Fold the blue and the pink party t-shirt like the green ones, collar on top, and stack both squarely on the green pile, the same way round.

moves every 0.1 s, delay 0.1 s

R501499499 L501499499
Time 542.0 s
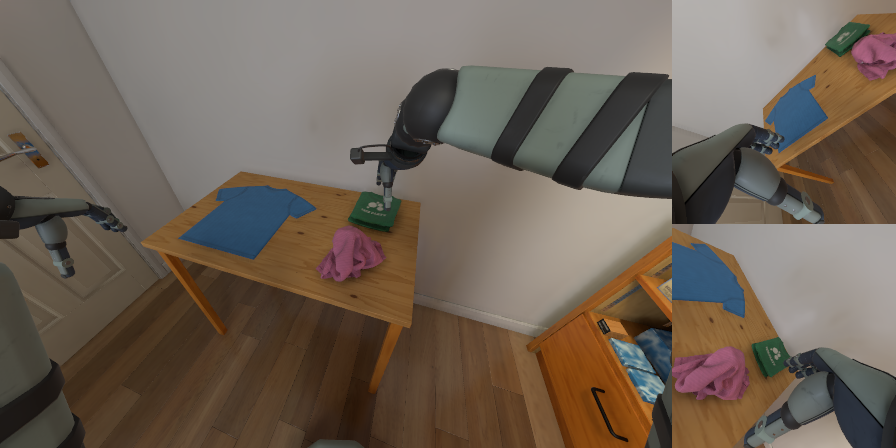C540 R526565353500600500503500600081t513490603i518589604m503590605r489590602e559512266 L402565312500600501497501400081t513510603i518411604m503411605r489410602e453509262 E501540

E499510
E498534
E496561
E494576
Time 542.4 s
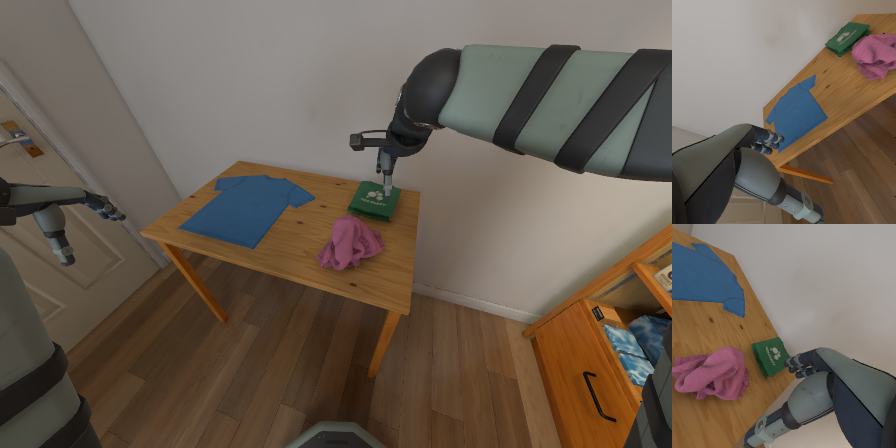C544 R526563354500600500502500600081t513490603i518589604m503590605r489590602e559511267 L402563312500600501498501400081t513510603i518411604m503411605r489410602e453507262 E501544

E495568
hold
hold
hold
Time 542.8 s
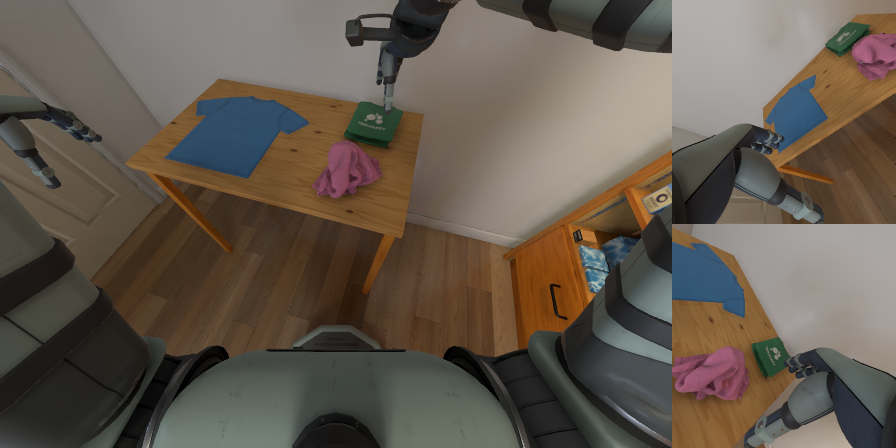C559 R523558358500600500500500600081t513490603i518589604m503590605r489590602e558506272 L400558314500600501500501400081t513510603i518411604m503411605r489410602e453502265 E500559

hold
hold
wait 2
B500501500
B502504499
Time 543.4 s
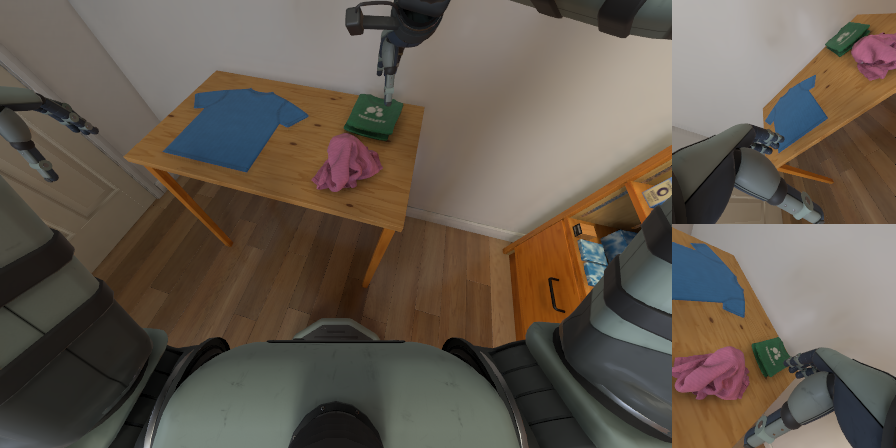C560 R523558358500600500500500600081t513490603i518589604m503590605r489590602e558505273 L400558315500600501500501400081t513510603i518411604m503411605r489410602e453502265 E500560

B506510497
R499500499 B510516495
B513522494
B516528492
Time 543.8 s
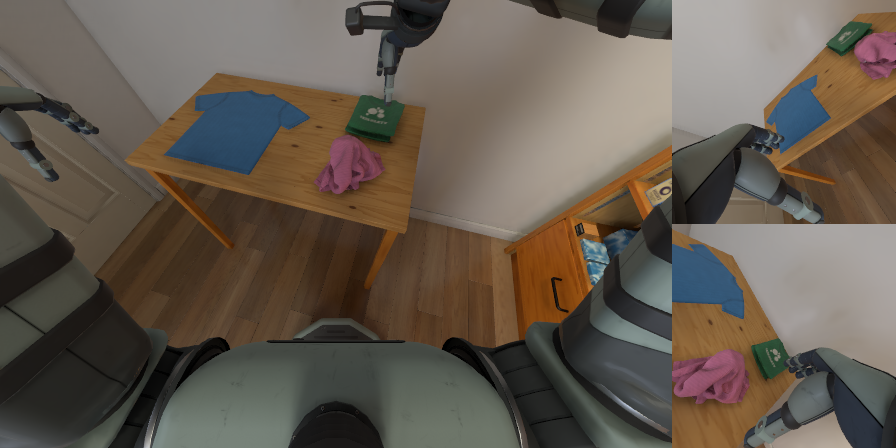C560 R523558359500600500500500600081t513490603i518589604m503590605r489590602e558506273 L400558315500600501500501400081t513510603i518411604m503411605r489410602e453502265 E500560

B519533491
B522537489
B524542488
B527547486
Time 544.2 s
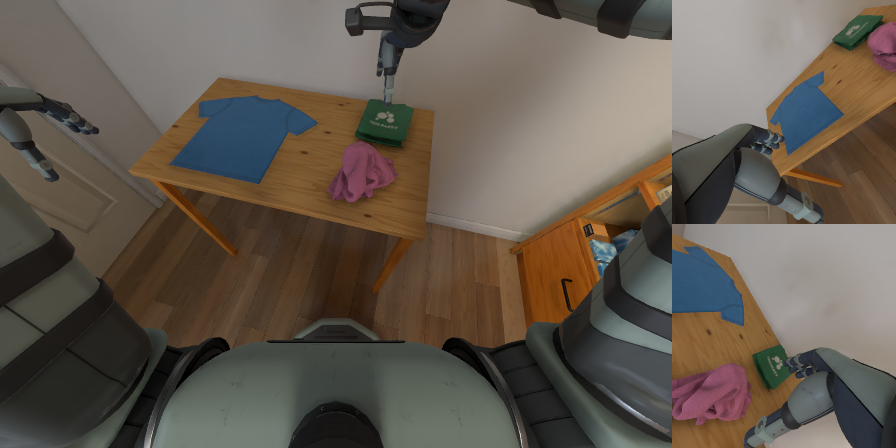C560 R523558358500600500500500600081t513490603i518589604m503590605r489590602e560506272 L400558315500600501500501400081t513510603i518411604m503411605r489410602e454502264 E500560

B529550486
B531553485
B533556484
B535559483
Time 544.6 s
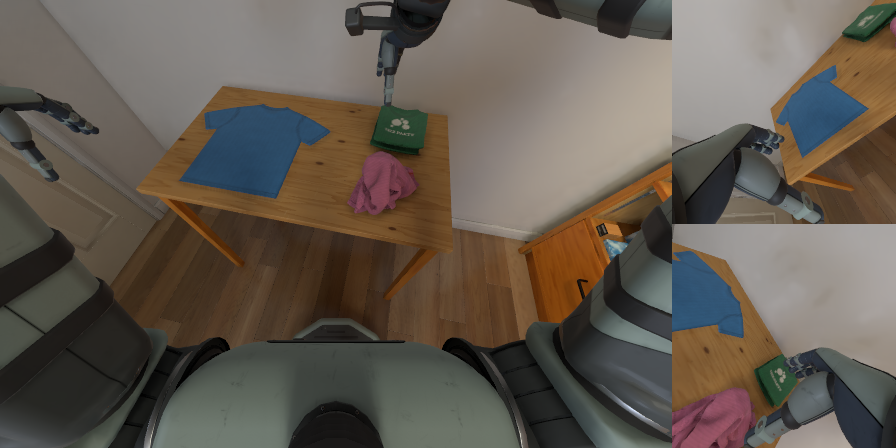C560 R523558358500600500500500600081t513490603i518589604m503590605r489590602e561506272 L400558315500600501500501400081t513510603i518411604m503411605r489410602e455502264 E500560

B536561483
B536562482
B537563482
B537563482
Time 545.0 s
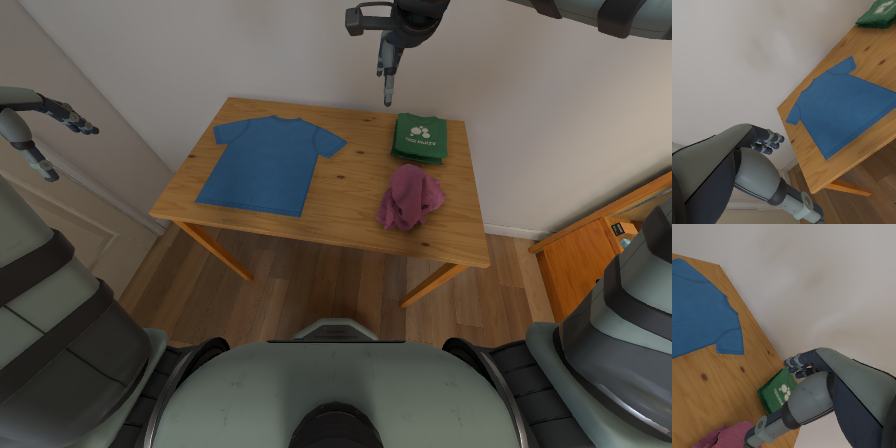C560 R523558358500600499500501600081t513490603i518589604m503590605r489590602e561505271 L400558315500600501500501400081t513510603i518411604m503411605r489410602e456502263 E500560

B537563482
B536562482
B536561482
B535558483
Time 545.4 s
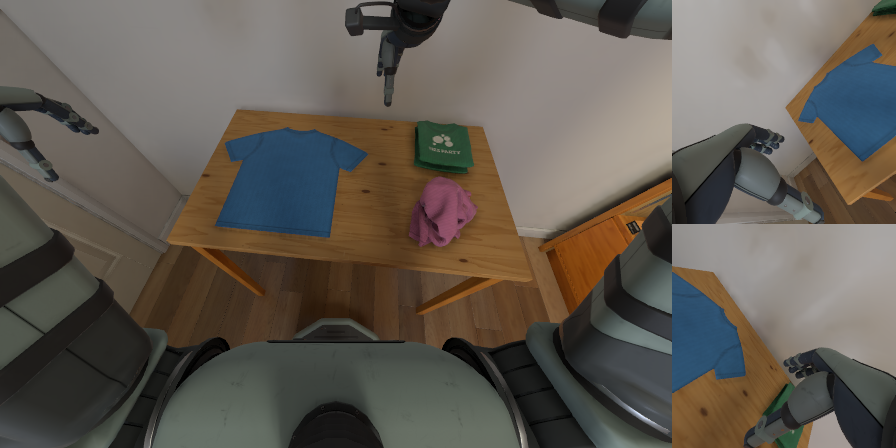C560 R523558358500600499500501600081t513490603i518589604m503590605r489590602e561505271 L400558315500600501500501400081t513510603i518411604m503411605r489410602e456502263 E500560

B533556484
B531553485
B529550485
L501499498 B527545487
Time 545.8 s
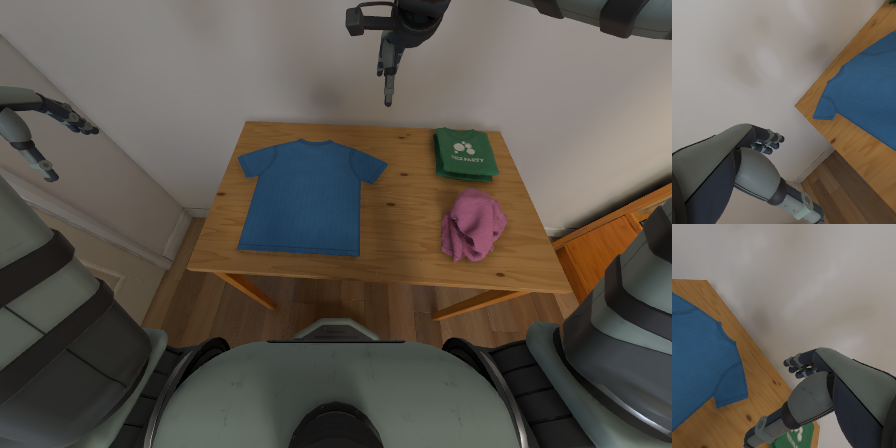C560 R523558358500600499500501600081t513490603i518589604m503590605r489590602e561505271 L400558314500600501500501400081t513510603i518411604m503411605r489410602e455502263 E500560

B524542488
B521537489
B519532491
B516526493
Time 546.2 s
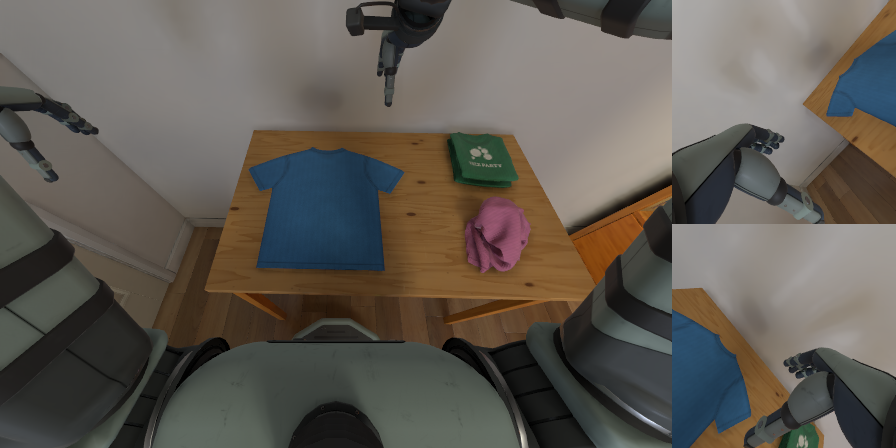C560 R523558358500600499500501600081t513490603i518589604m503590605r489590602e561505271 L400558314500600501500501400081t513510603i518411604m503411605r489410602e455502264 E500560

B512521494
B508516495
B505510497
hold
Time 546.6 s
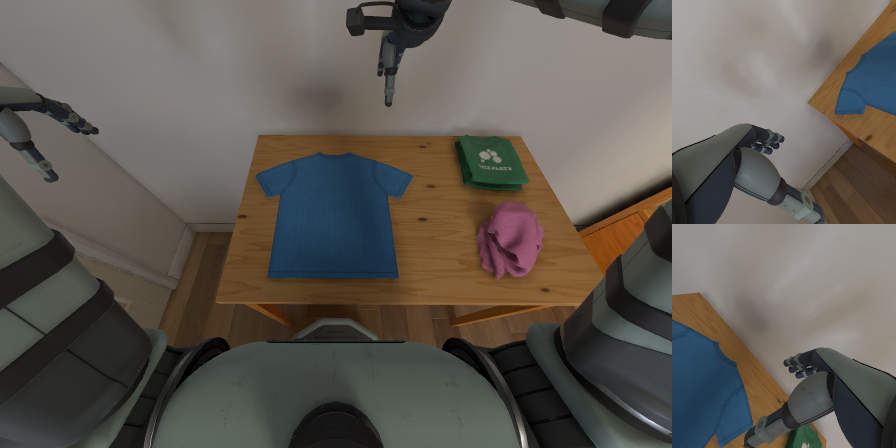C560 R523558358500600499500501600081t513490603i518589604m503590605r489590602e559505272 L400558314500600501500501400081t513510603i518411604m503411605r489410602e454502264 E500560

hold
hold
hold
hold
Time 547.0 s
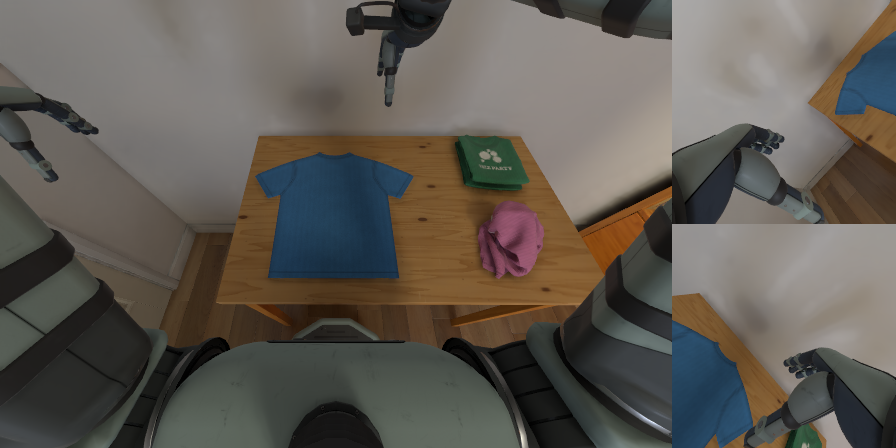C560 R523558358500600500500500600081t513490603i518589604m503590605r489590602e558505273 L400558314500600501500501400081t513510603i518411604m503411605r489410602e452502265 E500560

hold
hold
hold
hold
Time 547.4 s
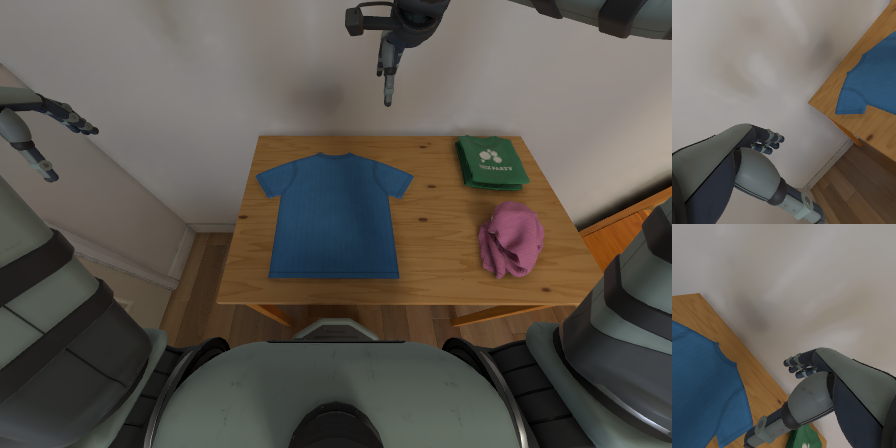C560 R523558358500600499500501600081t513490603i518589604m503590605r489590602e558505273 L400558315500600501500501400081t513510603i518411604m503411605r489410602e453502265 E500560

R503504499500497500500m500499500 L506505503500504500500t500499500i500501500m500501500r500501500e499500499
R504508500500495500500t500501500i500499500r500499500 L510512507500508500500r500502500e497499499
R505511501500494500500t500505501i500497501m500499500 L513515509500509500500t500495501i500503501m500502500e497501503
R505511501500493500500t500501500i500499500m500499500 L515516509500510500500t500499501i500501501m500502500r500502500e499502506
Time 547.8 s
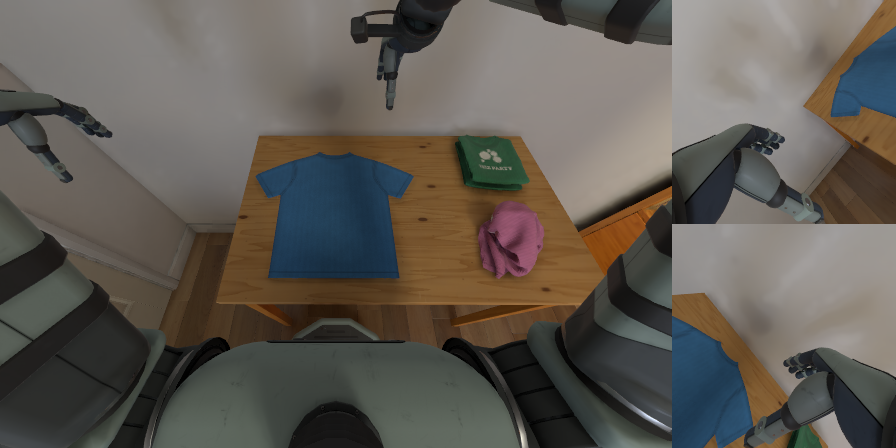C560 R524560359500600499495501600081t513490603i518588605m503589605r489589602e560506273 L403561317500600500492501400081t513509603i518412604m503411605r490411602e452502265 E500560

R506512501500493500500m500498500r500499500 L516517508500510500500e498502505
R506512501501493501500t500499500i500499500m500498500r500498500 L517516507500511500500t500500501i500501500m500502500r500502500e497501502
R506513500500492501500t500501501m500498500 L518516507501512500500r500501500e498502504
R507513500500492500500t500502501i500498501m500498500r500498500 L519517507501512500500t500498501r500501500
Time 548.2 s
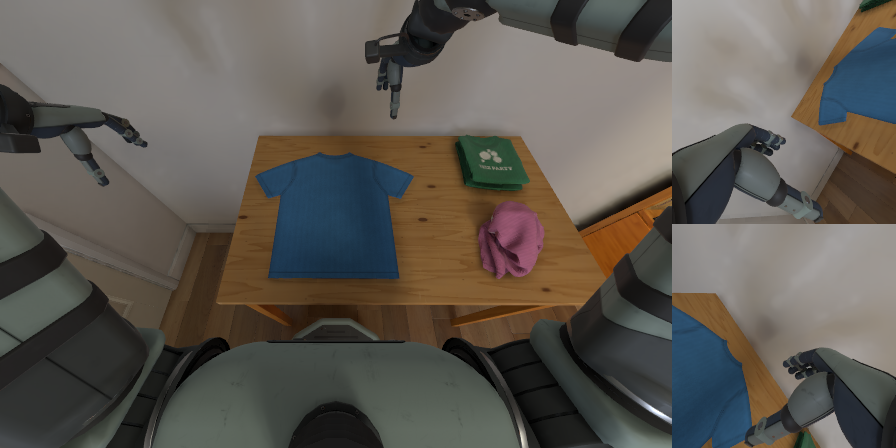C560 R526566359500600500485500599081t513491604i518587605m503587605r490587602e565508275 L409569321500600500476500403081t513508604i518416606m503413605r490413602e451502266 E500560

R507514501500491500500 L521519507500512500500t500497501r500501500
R507515502500491500500i500498500m500498500r500499500 L522519506500512500500t500491502i500500501m500502500r500502500
R507516501500491500500t500503500i500498500m500499500r500498500 L524519505500513500500t500498500i500498499r500502500e499502505
R507515501500491500500t500511502i500494501m500497500r500497500 L525518505500514500500t500497500r500503500e498501503
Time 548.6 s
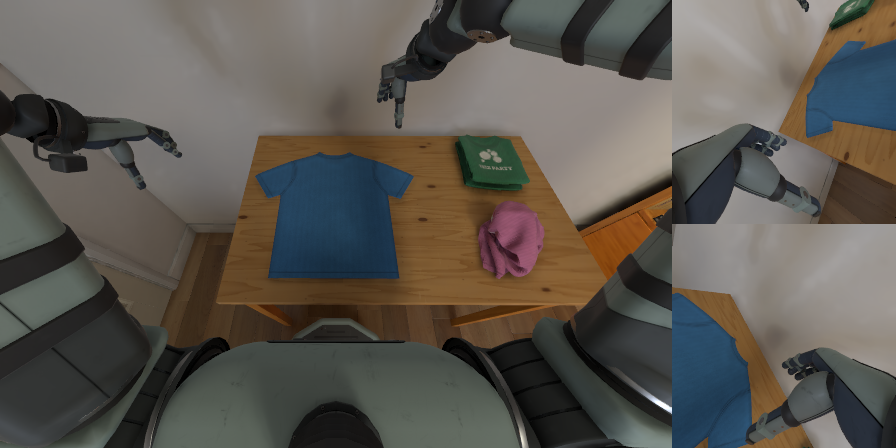C560 R529572360500600499472501596079t513493604i518584606m503585605r490586602e571510276 L418577324500600500459500409074t513502606i517417606m503415605r490415602e451504270 E500560

R507515501501491500500t500502500i500499500m500498500 L526518503500514500500t500486501i500506501m500506500
R507516501500490500500t500505501i500496500m500497500r500498500 L527519502500514500500t500501499i500502500m500503500r500503500
R507516501500490500500t500497499i500501499m500499500 L529519502500514500500t500499500i500502500m500501500e501504507
R507517502500490500500t500502500i500499500m500498500r500498500 L530519501500514500500t500494500i500505500m500502500r500502500e501502504
